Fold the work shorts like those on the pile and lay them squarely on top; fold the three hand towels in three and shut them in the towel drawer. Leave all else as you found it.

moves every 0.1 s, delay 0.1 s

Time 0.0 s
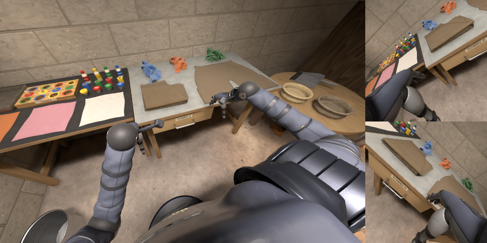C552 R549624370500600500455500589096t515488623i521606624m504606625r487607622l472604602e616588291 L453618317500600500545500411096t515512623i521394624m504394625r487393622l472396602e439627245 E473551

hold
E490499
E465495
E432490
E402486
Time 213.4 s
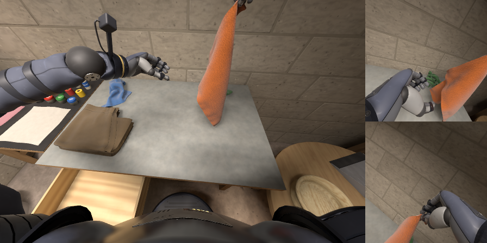C553 R537515358484585550490448585000t515541624i523552626m504547625r488547622l472550610e613501267 L485560349584553507508500400040t515481625i521426625m504425625r487426622l472423609e377549284 E500553

hold
hold
hold
hold
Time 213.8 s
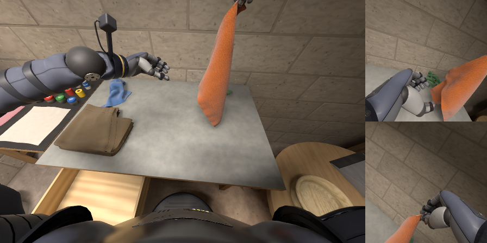C553 R537515358484585550490448585000t515541624i523552626m504547625r488547622l472550610e613501267 L485560349584553507508500400040t515481625i521426625m504425625r487426622l472423609e377549284 E500553

hold
hold
hold
hold
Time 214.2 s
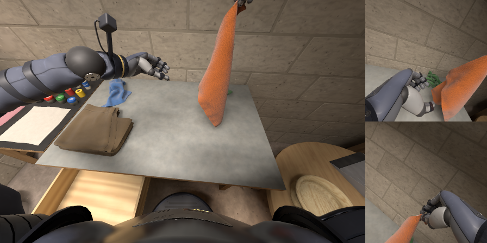C553 R537515358484585550490448585000t515541624i523552626m504547625r488547622l472550610e613501267 L485560349584553507508500400040t515481625i521426625m504425625r487426622l472423609e377549284 E500553

R500500500500497500500
R500500499500493499500
R500500499501489499500
R501500498502485499500
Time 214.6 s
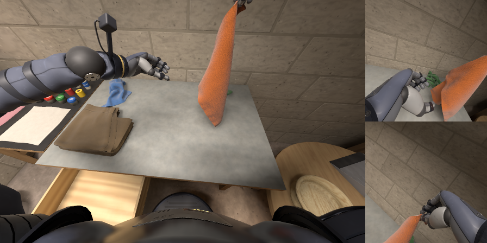C553 R537515358482585549484448584000t515541624i523552626m504548625r488547622l472550610e615502267 L485560349584553507508500400040t515481625i521426625m504425625r487426622l472423609e377549284 E500553

R501500498502483499500
R500499498501482499500
R499500499501482498500
R499500499502481498500t505533483
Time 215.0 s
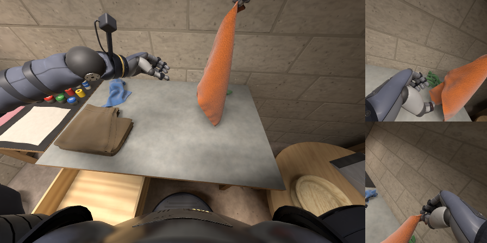C553 R537515357470585544460447575000t515542624i523551626m504548625r488547622l472550610e620511268 L485560349584554507508500400040t515481625i521426625m504425625r487426622l472423609e376549284 E500553

R499499498502481499500e506516507
R500499498502481499500
R500499498502482499500
R499500499501482499500
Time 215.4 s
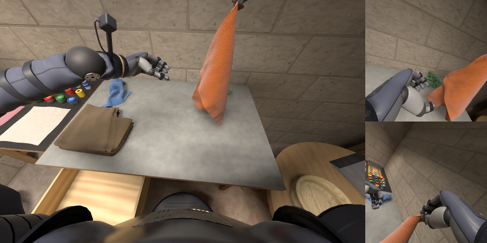C553 R536514356462584538443446561000t515542624i523551626m504548626r488547622l472550610e622516271 L485560349584553507508500400040t515481625i521426625m504425625r487426622l472423609e376549284 E500553

R499500499501481499500
R499501499501481500500
R498501499500481501500e494510517
R498500498500481501500
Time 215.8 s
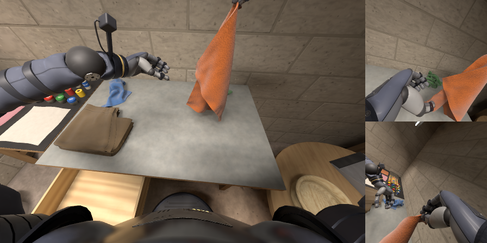C553 R535515355452584526427445540000t515542624i522551626m504548626r488547622l472550610e621523279 L485560349584554507508500400040t515481625i521426625m504425625r487426622l472423609e376549284 E500553

R498499498500481501500
R498500499500481501500i497481491e487514524
R498500499500481501500
R498500499500481501500e482513525
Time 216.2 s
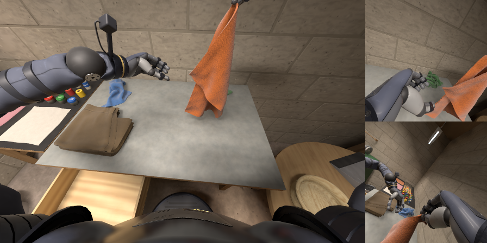C553 R534515354445583512419444518000t515543624i521551626m504548626r488547622l472550610e616528288 L485561349584554507508500400040t515481625i521426625m504425625r487426622l472423609e376550284 E500553

R497499498500481501500e478511527
R497500498500481500500e476511525
R497500499500481500500
R497500499500482500500e471506524
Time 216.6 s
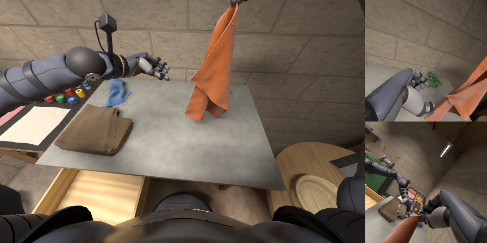C553 R533515353443582496418443495000t514543624i521552626m504548626r488547622l472550610e606532299 L485560349584554507508500400040t515481625i521426625m504425625r487426622l472423609e376550284 E500553

R496500498500483501500
R496501498500484501500e471502520
R498500499500487500500e474499515
R498500499500490500500
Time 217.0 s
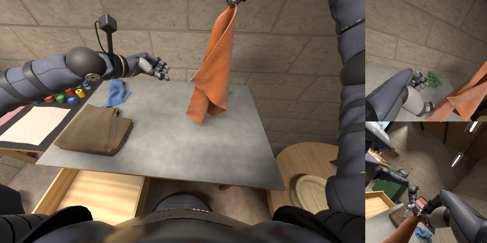C553 R532515352444582485421442478000t515543624i520552626m504548626r488547622l472550610e597534306 L485561349584554507508500400040t515481625i521426625m504425625r487426622l472423609e376550284 E500553

hold
hold
hold
hold
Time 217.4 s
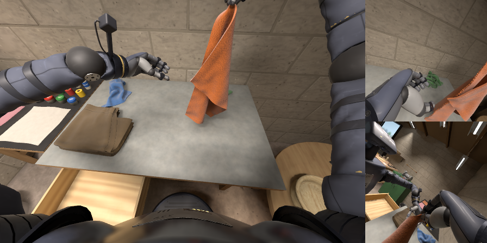C553 R532515351445582481423442473000t515543624i520552626m504548626r488547622l472550610e592533308 L485560349584553507508500400040t515481625i521426625m504425625r487426622l472423609e376550284 E500553

R500500500
hold
hold
R500500500500499500500
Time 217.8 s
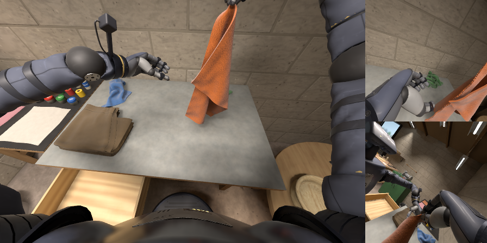C553 R532515351445582481423442473000t515543624i520552626m504548626r488547622l472550610e592533308 L485560349584553507508500400040t515481625i521426625m504425625r487426622l472423609e377550284 E500553

hold
hold
hold
hold
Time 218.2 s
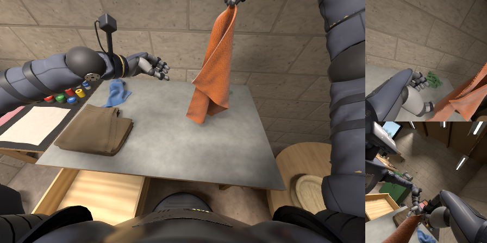C553 R532515351446582481423442473000t515543624i520552626m504548626r488547622l472550610e591533308 L485560349584553507508500400040t515481625i521426625m504425625r487426622l472423609e377550284 E500553

hold
hold
hold
hold
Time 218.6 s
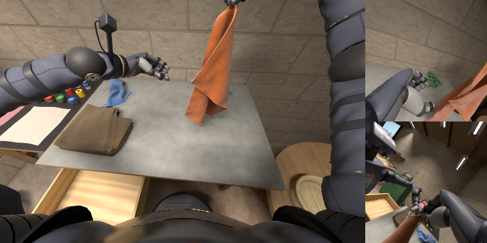C553 R532515351446582481423442472000t515543624i520552626m504548626r488547622l472550610e591533308 L485560349584553507508500400040t515481625i521426625m504425625r487426622l472423609e377550284 E500553

hold
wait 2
L503501499500501499500t500496500i500504500m500504500r500504500l500503500
L506503499500502499500t500495499i500502500m500501500l500504500
L509504499500504499500t501487497i500505499m500502499
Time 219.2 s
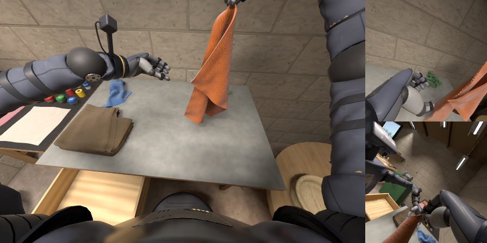C553 R532515351446582481423442472000t515543624i520552626m504548626r488547622l472550610e591533308 L486561349585553506507500400036t515479625i521428625m504427625r487428622l472425610e377550284 E500553

L512504498500506499500t500497499i500501500m500501500
L514505497500507499500t500494499i500504500m500502500
L515506497500506499500t499503501i500499500m500499500
L516505497500507498500t499505501i500499500m500501500
